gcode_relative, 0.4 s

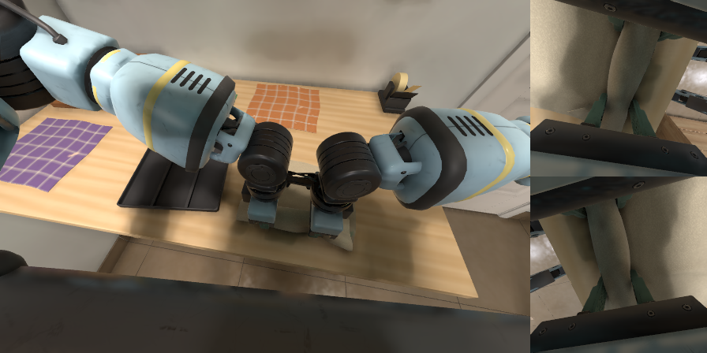R 375 -90 19, 1 -1 -100, 100 -9 1, 39. L 387 19 17, 0 -1 -100, -100 9 0, 39. Base. Head 5 55. Camera 208 6 428, 57 5 -82, 9 -100 0

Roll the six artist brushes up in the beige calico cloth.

T1 G91 G1 X-2.4 Y0.4 Z-0.1 A0.2 B0.2 C0.0 S35.1
T2 G91 G1 X-2.8 Y-0.7 Z0.3 A0.0 B0.4 C-0.2 S35.3
